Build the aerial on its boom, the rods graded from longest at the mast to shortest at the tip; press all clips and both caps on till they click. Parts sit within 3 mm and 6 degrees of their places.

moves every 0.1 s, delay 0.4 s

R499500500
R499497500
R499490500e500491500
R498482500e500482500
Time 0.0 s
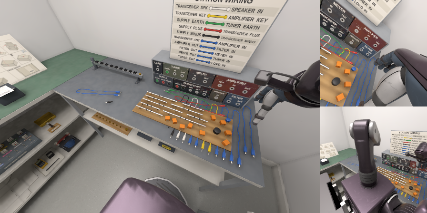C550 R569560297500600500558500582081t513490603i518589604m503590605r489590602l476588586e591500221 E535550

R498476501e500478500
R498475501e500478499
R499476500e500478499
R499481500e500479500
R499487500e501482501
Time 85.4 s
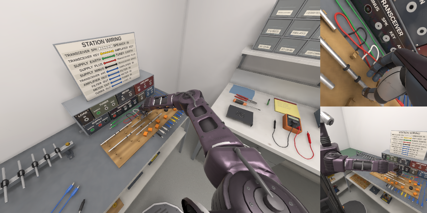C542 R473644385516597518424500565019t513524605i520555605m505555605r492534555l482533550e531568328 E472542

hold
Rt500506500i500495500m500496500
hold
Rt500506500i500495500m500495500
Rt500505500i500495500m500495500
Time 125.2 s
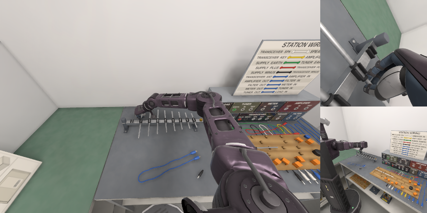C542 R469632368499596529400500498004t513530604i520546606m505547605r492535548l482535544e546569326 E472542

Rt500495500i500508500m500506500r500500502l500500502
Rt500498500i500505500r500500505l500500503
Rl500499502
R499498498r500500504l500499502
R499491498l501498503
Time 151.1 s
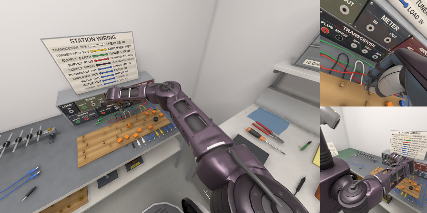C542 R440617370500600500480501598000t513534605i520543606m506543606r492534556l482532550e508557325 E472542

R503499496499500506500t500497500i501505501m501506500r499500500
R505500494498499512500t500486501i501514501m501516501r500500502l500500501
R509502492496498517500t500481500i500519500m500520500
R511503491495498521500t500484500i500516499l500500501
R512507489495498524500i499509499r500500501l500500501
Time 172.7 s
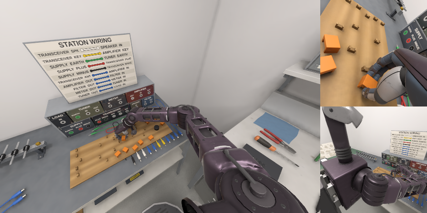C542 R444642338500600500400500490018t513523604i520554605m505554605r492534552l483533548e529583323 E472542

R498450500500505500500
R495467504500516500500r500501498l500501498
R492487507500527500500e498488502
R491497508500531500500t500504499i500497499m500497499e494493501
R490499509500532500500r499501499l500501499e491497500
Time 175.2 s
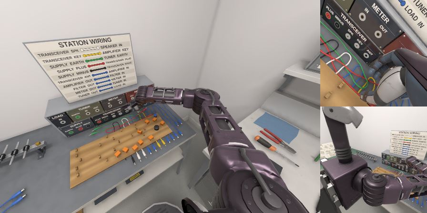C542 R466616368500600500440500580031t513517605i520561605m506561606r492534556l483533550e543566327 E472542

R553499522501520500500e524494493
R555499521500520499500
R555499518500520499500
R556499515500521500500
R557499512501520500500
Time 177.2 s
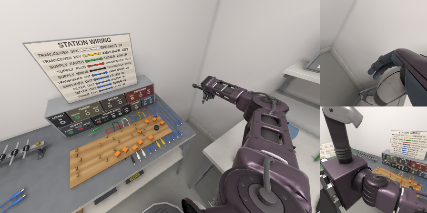C542 R578616392499600500568500573031t513517605i520561605m506561606r492534556l483533550e583562310 E472542

hold
hold
hold
B500501500
B502508501
B504517503
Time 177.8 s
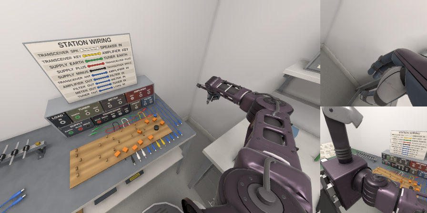C542 R584616390500600500573500568031t513517605i520561605m506561606r492534556l483533550e584562308 E472542

B506528505
B508537506
B511546507
B512552509
B513558510
B513561510
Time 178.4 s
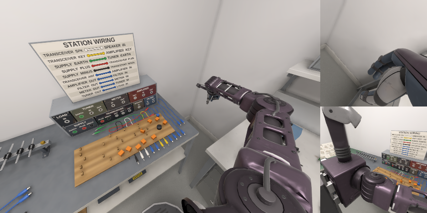C542 R583616390500600500573500568031t513517605i520561605m506561606r492534556l483533550e583561308 E472542

B514564510
B514565511
B514563511
B514561510
B513557509
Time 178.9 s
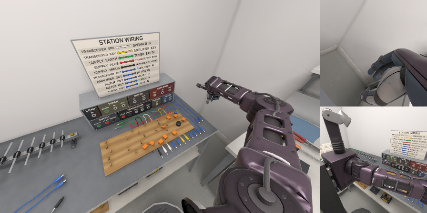C542 R584616390500600500573500568031t513517605i520561605m506561606r492534556l483533550e584561308 E472542

B512551509
B510545508
B508537506
B506528505
B504518503
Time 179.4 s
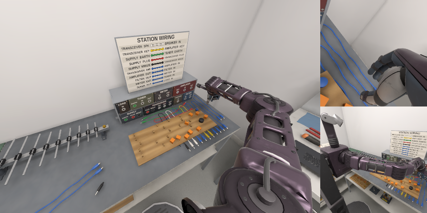C542 R584616390500600500573500568031t513517605i520561605m506561606r492534556l483533550e585562308 E472542

B502509501
hold
hold
hold
hold
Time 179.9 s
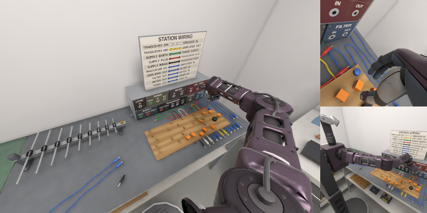C542 R585616391500600500573500568031t513517605i520561605m506561606r492534556l483533550e585562309 E472542

hold
hold
hold
R498510499e497499502
R497522499
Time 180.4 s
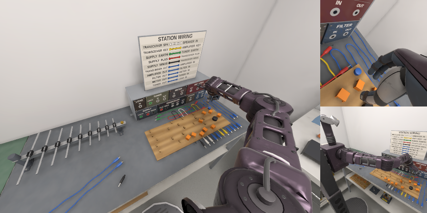C542 R584616390500600500573500568031t513517605i520561605m506561606r492534556l483533550e584562308 E472542

R497530500500499500500
R497532500
R498528499
R499522499
R499512499
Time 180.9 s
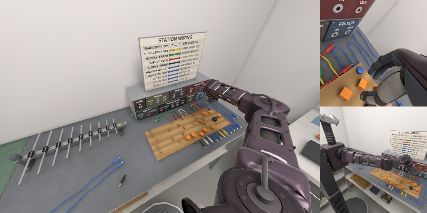C542 R584622390500600500573500568031t513517605i520561605m506561606r492534556l483533550e583563309 E472542

R499503499
hold
hold
R499506499
R499512499
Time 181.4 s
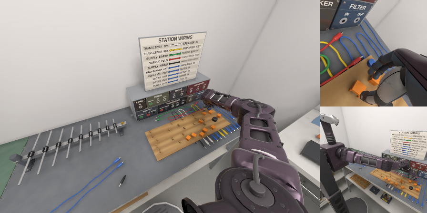C542 R583636391500600500572500569031t513517605i520561605m506561606r492534556l483533550e580569311 E472542

R499514499
R499512499
R499511498
R499509498t500507499i500495500m500494499
R500506499
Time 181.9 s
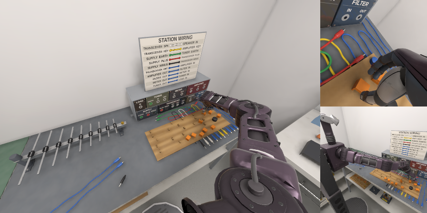C542 R583639391500600500572500569031t513517605i520561605m506561606r492534556l483533550e579570311 E472542

R499503499t500506500i500495500m500494500
R499501499t500504500i500495500m500495500
Rt500498500i500495500m499500500
R499500499t500501500i500499500m499499500
Rt501507498i499499499m500497498r500500499
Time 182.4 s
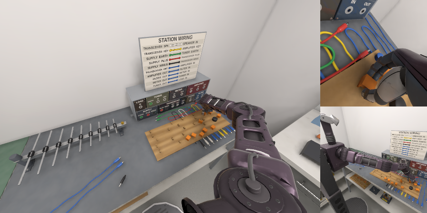C542 R583644391500600500572500569021t513523604i520557605m506556605r492534556l483533550e577573312 E472542

Rt501512497i499498499m500495498r500500497l500500498
Ri499497499
R499497499t501509498i499496499l500500498
R500489499r500500498l500500498
R499478499r500500498
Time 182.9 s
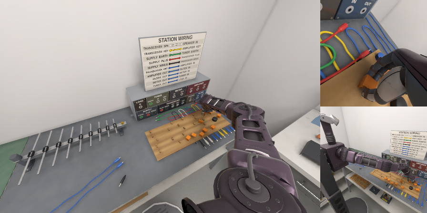C542 R583645391500600500572500569019t513523604i520555605m505554605r492534555l483533549e577573312 E472542

R496466497500499500500i500496499r500500498l500500498
R491458494500498500500
R481457487500494500500r500500498l500501498
R470460480500490500500
R465471475500488500500t500509498r500500498l500501498
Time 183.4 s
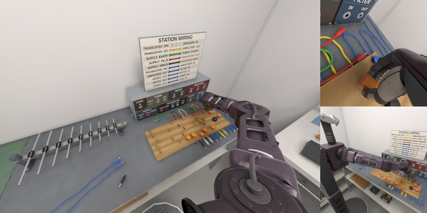C542 R583638390500600500572500569018t513524604i519555605m505554605r492533551l482533546e578571311 E472542

R464482474500488500500
R468491476500490500500
R473496479499491500500r499501499
R479498483499492500500
R484499487499494501500
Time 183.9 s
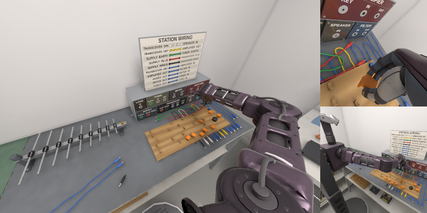C542 R570619382500600501561499579018t513524604i520555605m505554605r492533549l482535544e588562305 E472542

R491500492
R496500497500499500500
Rr500501499
hold
hold
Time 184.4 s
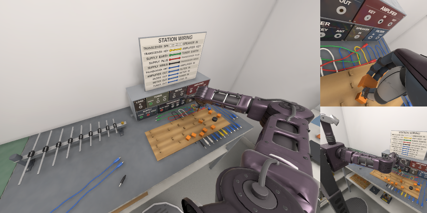C542 R558618373500600500550500587018t513524604i520555605m505554605r491534548l482535543e591561302 E472542

B500503506
B500509515
B499515526
B499521537
B499527547
B499532555
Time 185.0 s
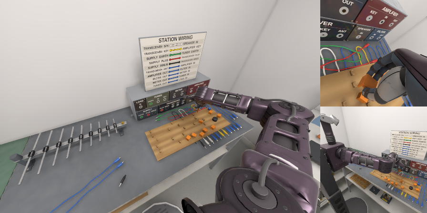C542 R558618373500600500549500587018t513524604i520555605m505554605r491535547l482535543e590561301 E472542

B498535562
B497538567
B497541572
B497543575
B496544577
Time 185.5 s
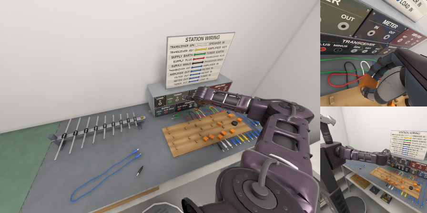C542 R557618373500600500549500587018t513524604i520555605m505554605r491535547l482535543e590561301 E472542

B496545578
B496543576
B497541573
B497538567
B498535561
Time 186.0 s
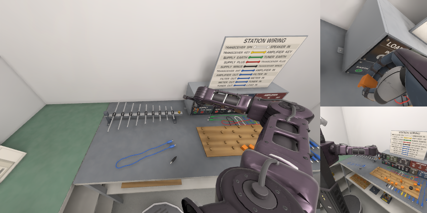C542 R558618373500600500549500587018t513524604i520555605m505554605r491535547l482535543e591561301 E472542

B498531555
B499527546
B499521536
B500515526
B500508516
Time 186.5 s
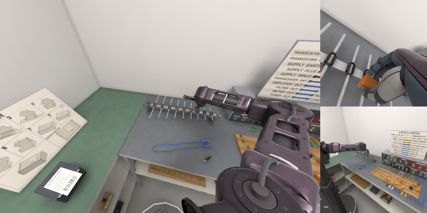C542 R558618373500600500549500587018t513524604i520555605m505554605r491535547l482535543e591561301 E472542

hold
hold
hold
hold
hold
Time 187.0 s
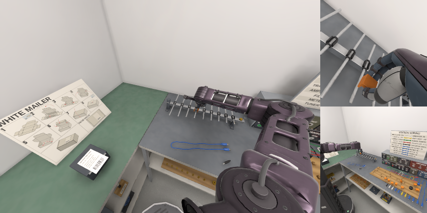C542 R559618373500600500549500587018t513524604i520555605m505554605r491535547l482535543e592561302 E472542

hold
hold
hold
R494499507500499500500
R488499515500498500500
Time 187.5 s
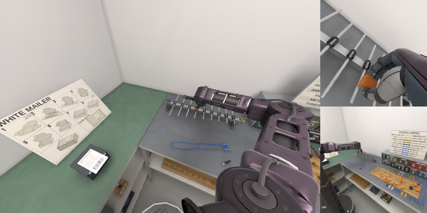C542 R558618373500600500549500587018t513524604i520555605m505554605r491535547l482535543e591561302 E472542

R481500524500497500500
R476500530500496500500
R470499535500496500500
R466499537501496500500
R466499534501495500500
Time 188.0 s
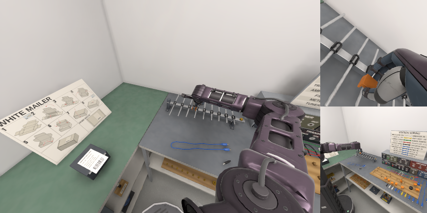C542 R555618377500600500547500588018t513524604i520555605m505554605r491535547l482535543e588562304 E472542

R468499529501495499500
R473499523501497499500
R477500519501498500500e470501513
R482501514501498500500e477498509
R487502509501498500500e483501506
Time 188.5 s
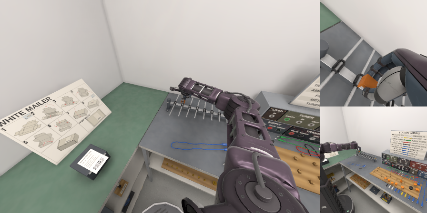C542 R539618396500600499540501592018t513524604i520555605m505554605r491535547l482535543e571567317 E472542

R493501504e491502503
hold
hold
hold
hold
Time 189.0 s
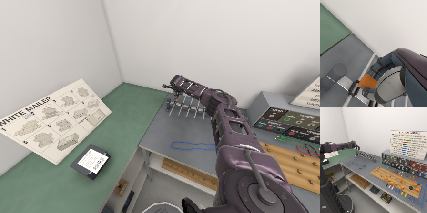C542 R529619405500600500536500593018t513524604i520555605m505554605r491535547l482535543e556568324 E472542

R499505499500501500500
R499511499500502500500
R499512499
R499510499
R500508499
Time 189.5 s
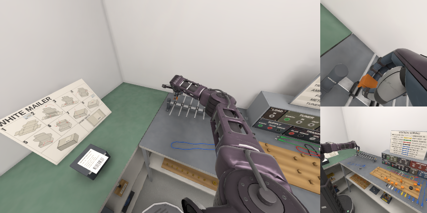C542 R529619405500600500536500593018t513524604i520555605m505554605r491535547l482535543e555568324 E472542

R500507499
R499506498
R499506498
R500506499
R500505499
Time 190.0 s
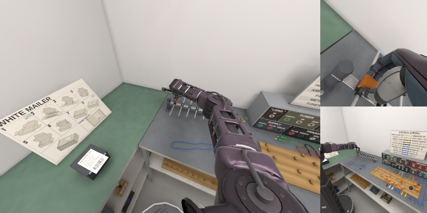C542 R529625405500600500538500593018t513524604i520555605m505554605r491535547l482535543e553571324 E472542

hold
hold
hold
Rt500504499i500498500m500498500
Rt500501500i500500501m500499500
